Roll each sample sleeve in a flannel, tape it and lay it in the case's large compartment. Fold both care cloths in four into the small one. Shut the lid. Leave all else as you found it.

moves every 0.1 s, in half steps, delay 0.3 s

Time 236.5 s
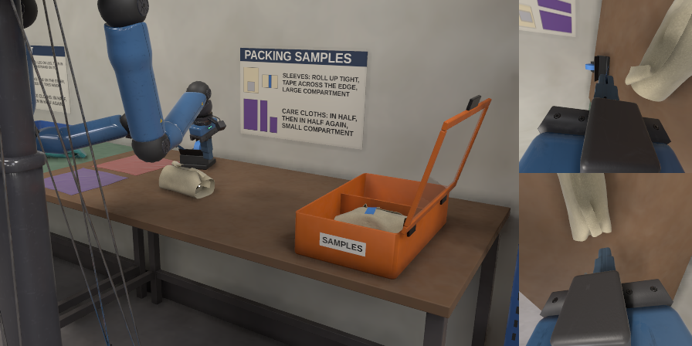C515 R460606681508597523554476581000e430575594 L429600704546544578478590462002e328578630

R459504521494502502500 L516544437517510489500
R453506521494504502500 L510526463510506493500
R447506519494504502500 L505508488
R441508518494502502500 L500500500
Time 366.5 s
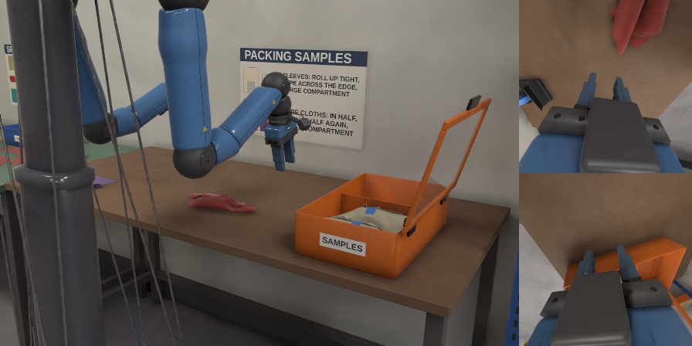C515 R522594608514597519554476581044e465572543 L444602683508599512446515417034e389568619

R446508565494472498497 L462508502498482500500
R435510574492468497500 L454510503498480500500
R435512574494468498500 L454510503496480498500
R439514570494468498500 L456510501496480498500
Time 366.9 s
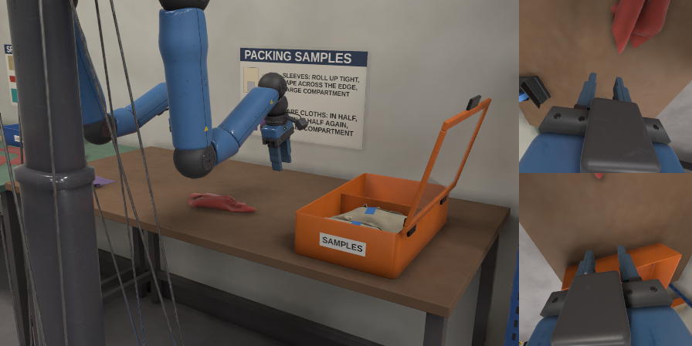C515 R518595612513597519548477585044e466572544 L441602683508599512450514415034e389568618

R442514566494468498497 L456510499498480500500
R444516563496468498500 L458508499498480500500
R444516561496470498500 L456508501498480500500
R444518559494470500500 L456508501498480500500
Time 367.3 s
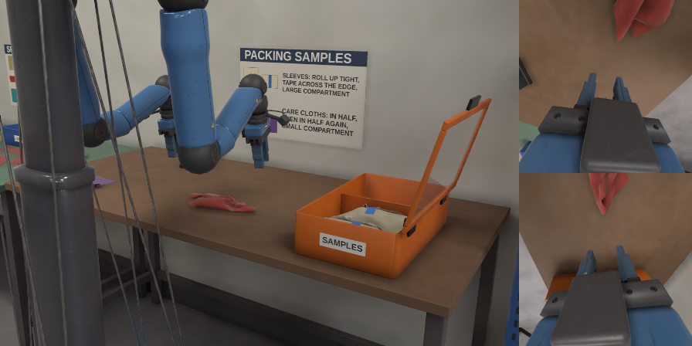C515 R504598629511598516525482595038e468571550 L431605683507599511464513408034e384570615

R444518557494468500496 L456510501496480500500
R447520553494468498500 L456510501496480500500
R449520549494468498500 L456508501498480500500
R451520545494468498500 L456508501498480500500
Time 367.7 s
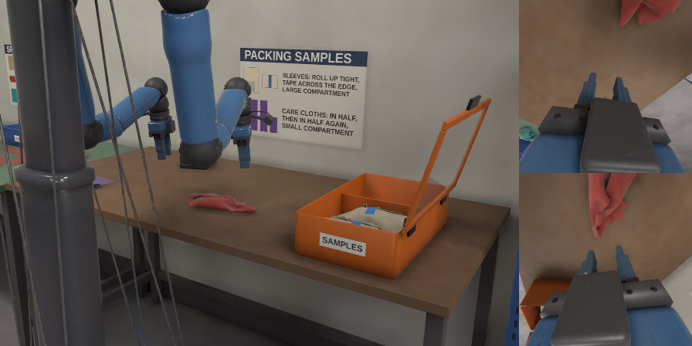C515 R491602642509599514502486599034e468570559 L422606684506599510479511403034e380571612

R451520543496468498500 L458510501498480500500
R451524539496470500500 L458510501498480500500
R449526539494470502500 L456508499498480498500
R447528539494470502500 L456508499498480498500
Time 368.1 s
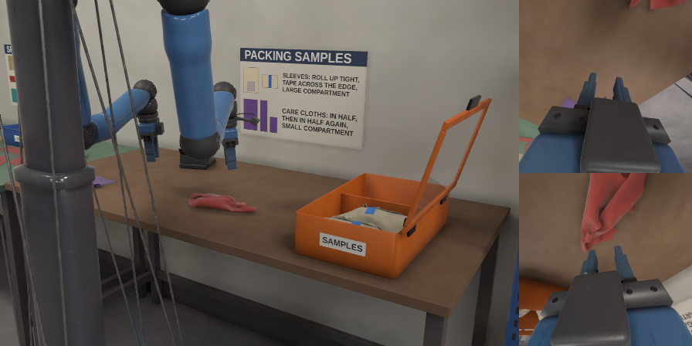C515 R480606653508599511477491597034e466567568 L412609684505599509494509401034e377571609

R447530541496470502500 L456508501496480500500
R447534539496470504500 L456510501496480500500
R450536537494472504500 L460510501498482500500
R454536533494472502500 L476504500500488500500
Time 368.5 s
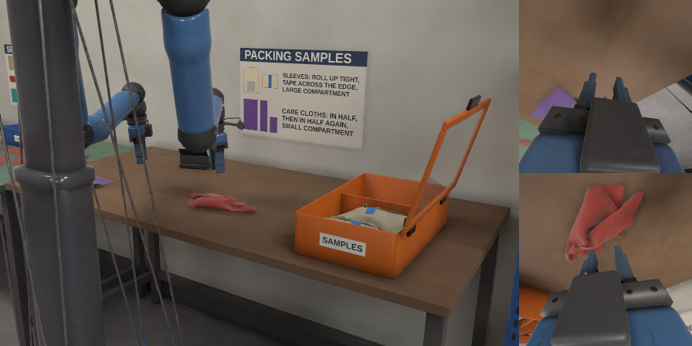C515 R468613662506600508455495589034e464564577 L402611684505600508510507401034e375572606

R456536531496470502500 L492500499
R462536528496470502500
R471534522494470502500
R477530515494470502500
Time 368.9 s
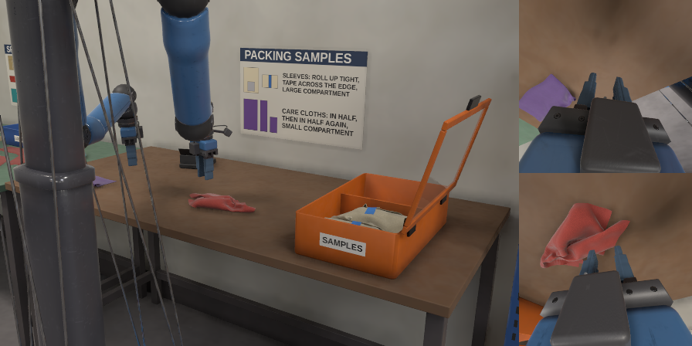C515 R457621670503600504436499577034e461559587 L395612684505600507521506402034e374572605

R483528509496472502500
R492528505498484502500
R496526502
R498524500
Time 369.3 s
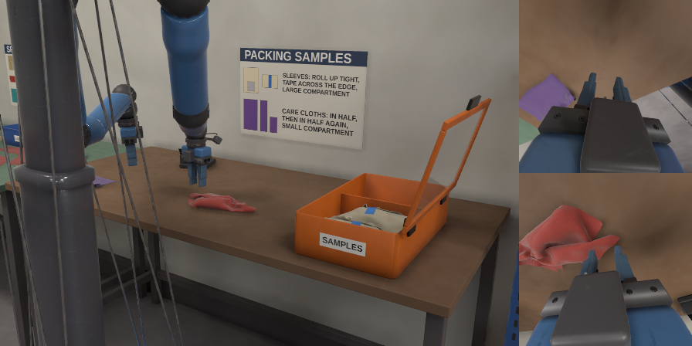C515 R451629674501600500420501560034e458553596 L395612684504600507521506402034e374572605

R500520500
R500510500
R500504500
hold
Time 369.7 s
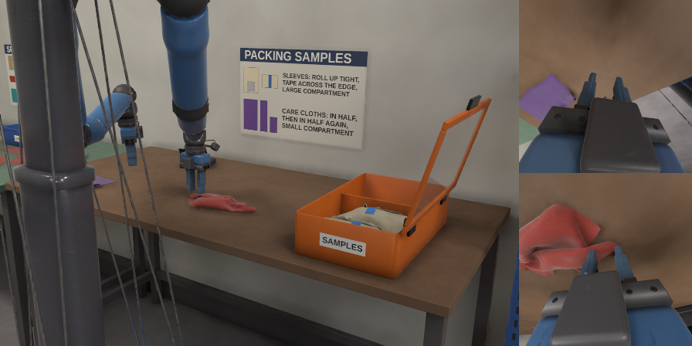C515 R450635675500600499417501556034e457549600 L395612684504600507521506402034e374572605

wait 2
R500504498
R500508500
R500510500
R500510500
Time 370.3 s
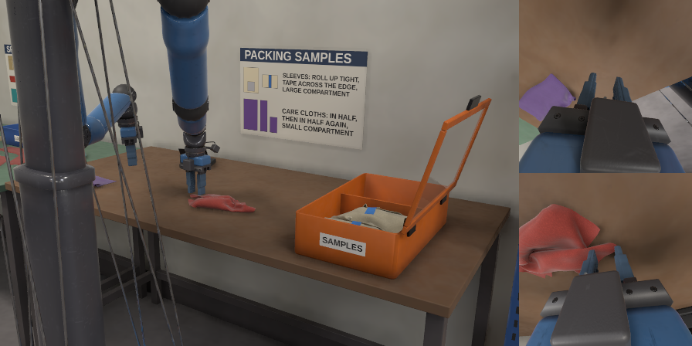C515 R450636675500600499417501556034e457548601 L395612684504600507521506402034e374572605

R498510500500500500497
R498510500
hold
R500502498500500500508
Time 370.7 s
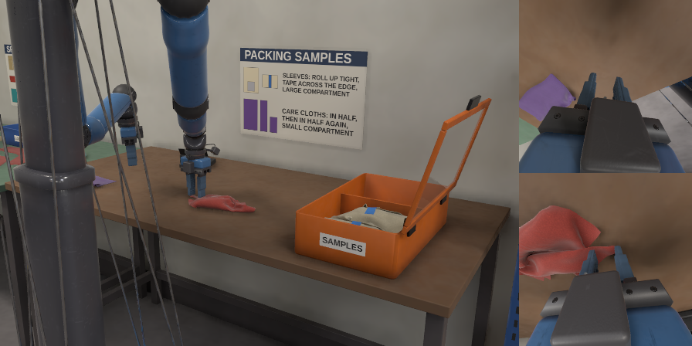C515 R450638675500600499417501556034e457547602 L395612684504600507521506402034e374572605

hold
hold
hold
hold
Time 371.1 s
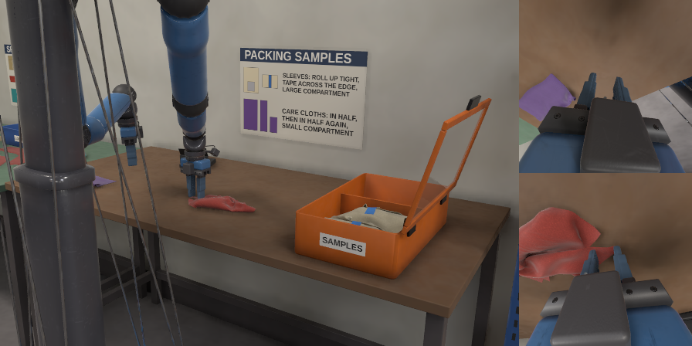C515 R450639675501600499417501556031e457546604 L395612684505600507521506402034e374572605

hold
R500502498500500500494
hold
R500504498500500502494
hold
R500502500
R500502500502500500500
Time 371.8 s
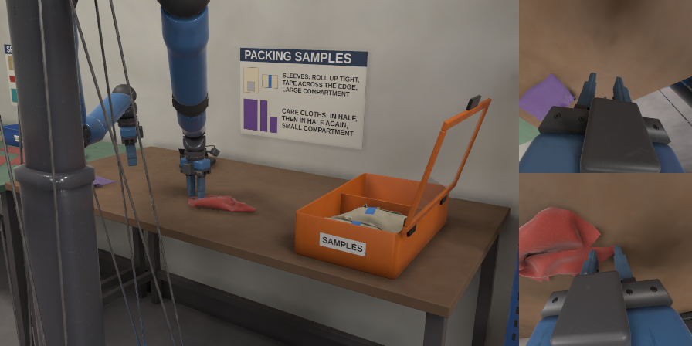C515 R450639675501600499417501556027e457546604 L395612684504600507521506402034e374572605

R500504500502500500494
hold
hold
hold
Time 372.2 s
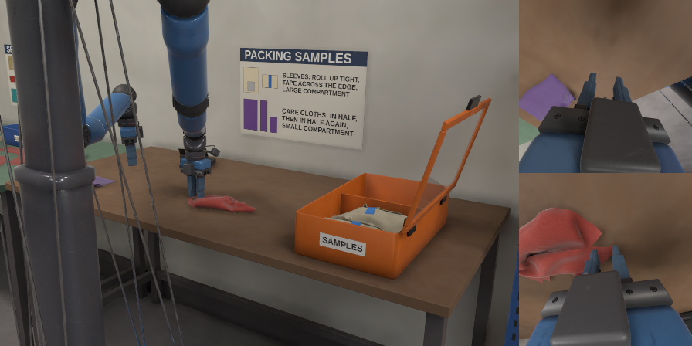C515 R450639675500600499417501556020e457546603 L395612684504600507521506402034e374572605

R500504498500500500495
hold
hold
hold
R500504498500500500495
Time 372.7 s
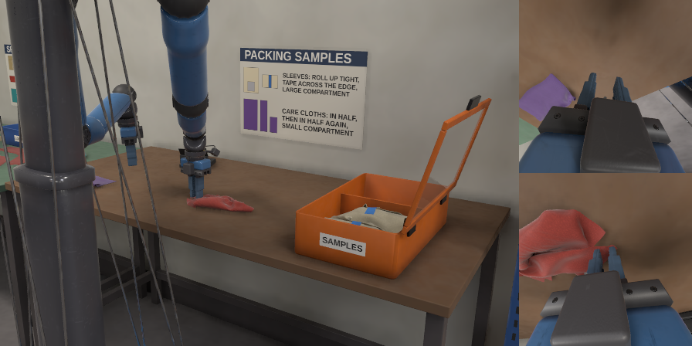C515 R450639675501600499417501556015e457546603 L395612684504600507521506402034e374572605

hold
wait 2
R498502500500500502497
hold
R500504498
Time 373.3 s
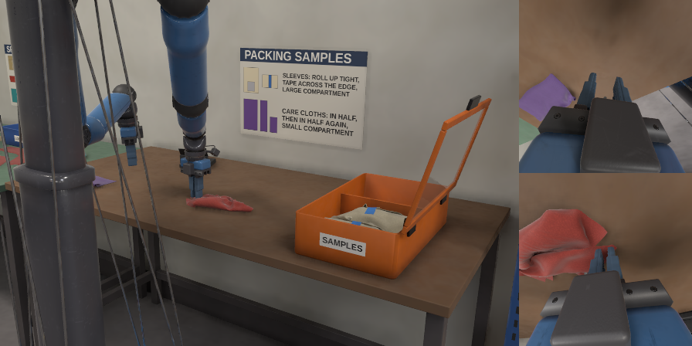C515 R450639675501600499417501556011e457546603 L395612684504600507521506402034e374572605

hold
R500502498500500500495
hold
hold
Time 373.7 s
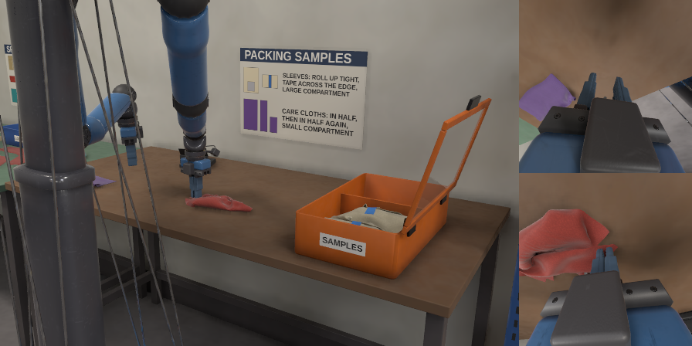C515 R450639675500600499417500556005e457546603 L395612684504600507521506402034e374572605

hold
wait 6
R498488500500500500510
R498474502500500500507
R498472502
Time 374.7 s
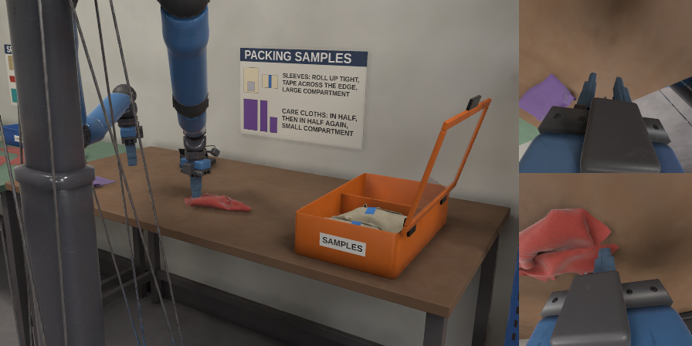C515 R450639675500600499417501556000e457546603 L395612684504600507521506402034e374572605

R496476502500502500500
R496486500500514500500
R498492500500526500500
R498496500500532500506
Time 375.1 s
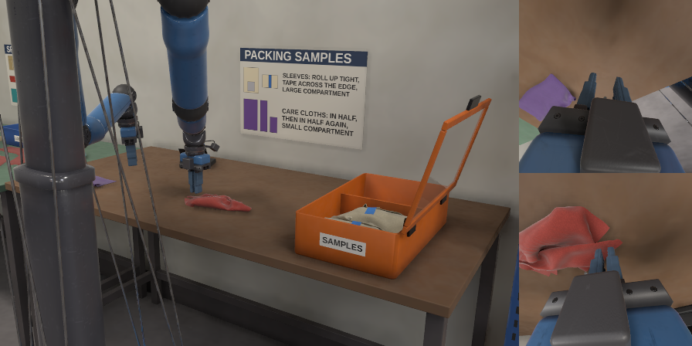C515 R450634675500600499417501556010e457549601 L395612684504600507521506402034e374572605

R498496502500532500508
R496496502500532500500
R496496502500534500510
R498496502500534500500
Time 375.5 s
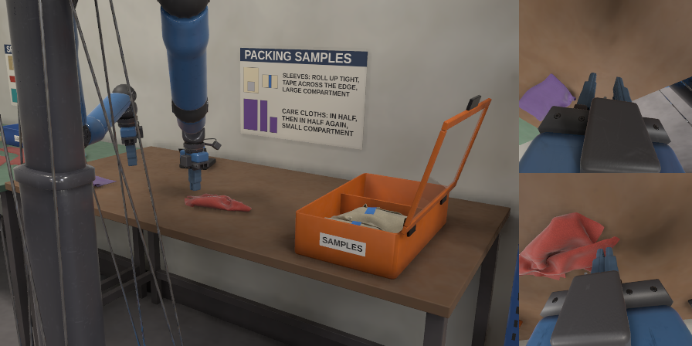C515 R449633675500600499430501571004e457549600 L395612684504600507521506402034e374572605

R498496500500532500503
R496496500500532500500
R496498500500532498500
R498498500500532498500
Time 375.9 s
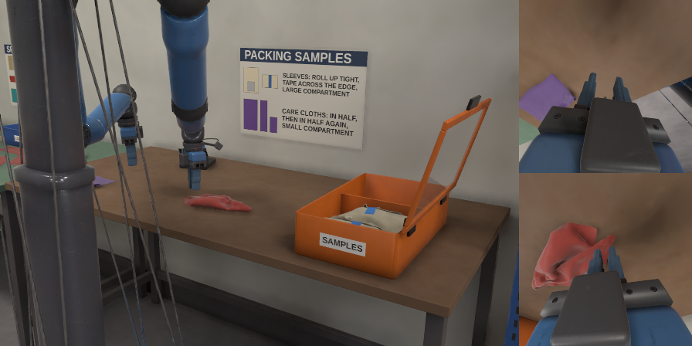C515 R448632676500600499451501587017e457549600 L395612684504600507521506402034e374572605

R498498498500532500505
R496498498500532500500
R496498500500532500500
R498498500500532500500
